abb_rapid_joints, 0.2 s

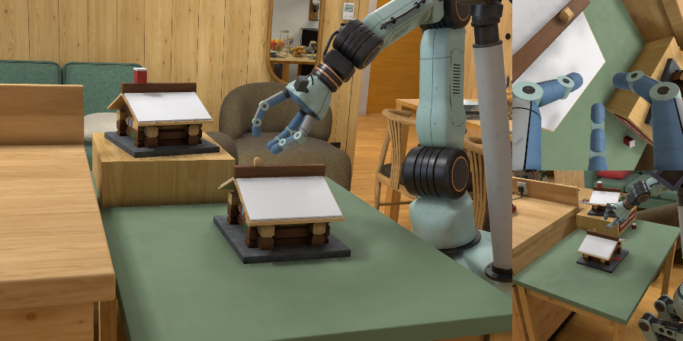R joints -40 -24 122 -45 43 124, 404 164 174, 64 5 -76, 39 -88 27, 40, tips 0 -28 147, 24 14 147, -24 14 146. Torso joints 14. Base. Camera 586 1374 426, -13 -96 -25, -99 12 6
MoveAbsJ [-40.2,-23.5,122.4,-45.2,42.6,124.0], vmax, fine, tool0;
g_MoveTo 40.2;
Set_thumb [0.0,-27.8,146.5];
Set_index [24.4,14.1,146.7];
Set_middle [-24.3,14.4,146.4];
Set_torso [14.0];
Set_base [0.0,0.0,0.0];

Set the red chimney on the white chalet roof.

MoveAbsJ [-32.6,-25.8,124.6,-44.8,41.5,123.8], vmax, fine, tool0;
g_MoveTo 40.0;
Set_thumb [0.0,-28.3,146.4];
Set_index [25.0,14.3,146.8];
Set_middle [-24.3,14.6,146.5];
